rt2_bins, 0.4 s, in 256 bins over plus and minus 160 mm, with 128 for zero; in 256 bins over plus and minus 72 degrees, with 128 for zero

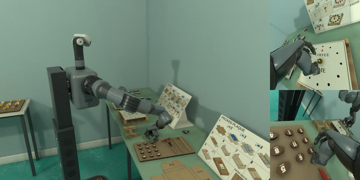R 417 -337 35, 2 0 -100, -27 96 -1, 14, tips 17 25 107, 26 67 109, 6 44 75, -13 41 66. L 498 100 83, 1 -5 -100, -92 -38 1, 15, tips 17 -24 107, 26 -68 109, 6 -44 75, -13 -40 66. Base. Camera -291 -1381 830, 46 83 -32, 87 -49 -2

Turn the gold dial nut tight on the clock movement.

0 128 128 128 128 128 128 218 128 128 128 128 128 128 128 128 128 128 128 128 129 128 123 128 128 128 213 128 128 128 128 128 128 128 128 128 128 128 128 128 128 128
